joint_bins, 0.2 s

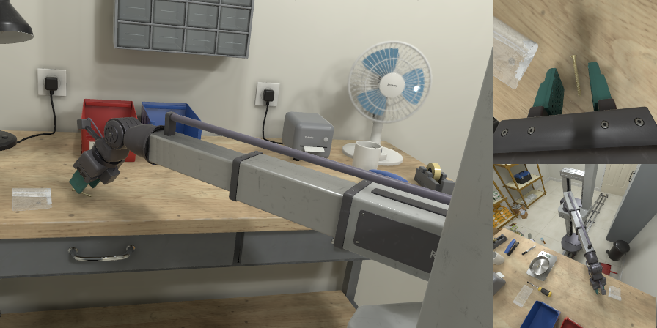R joints -41 193 193 6 -53 -9, 716 601 34, 40 46 -79, 75 -66 0, 34. Torso joints 609. Base. Camera -409 556 498, 90 -28 -33, -25 -96 11

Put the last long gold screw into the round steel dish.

128 129 129 126 126 129 93 128 128 128 128
